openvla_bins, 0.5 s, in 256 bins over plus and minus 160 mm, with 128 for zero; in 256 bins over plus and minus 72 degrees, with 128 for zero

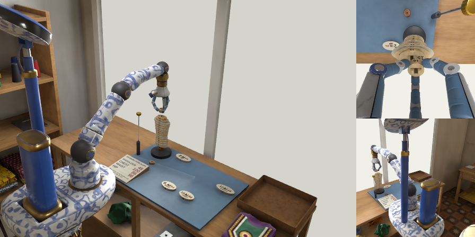R -96 -54 1974, -3 90 43, -35 -42 84, 28, tips 0 -21 146, 20 11 146, -19 11 146. Base. Camera 1960, 4 -90 -43

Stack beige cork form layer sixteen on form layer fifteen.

131 147 128 128 129 128 23 128 128 128 128 128 128 128 128 128 128 128 128
